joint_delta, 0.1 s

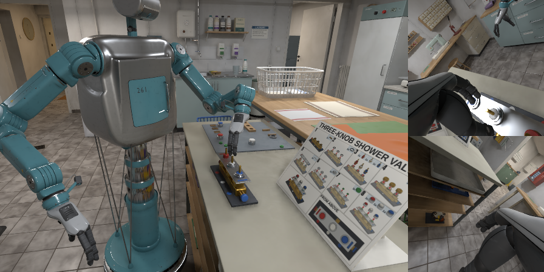R joints -28 48 9 102 45 -36 5, 331 -461 798, 0 0 -100, 100 0 0, 96, tips 15 -12 123, 21 106 124, 4 106 125. L joints 40 17 -30 92 54 -84 -32, 494 84 954, 0 0 -100, -37 93 0, 54, tips 15 -12 125, 24 -81 126, 6 -81 126. Torso joints 378. Base. Camera 915 -680 1337, -56 75 -36, 80 60 1

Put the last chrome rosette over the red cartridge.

L466546536549499500535501t500500500i500500500m500500500 B500500500
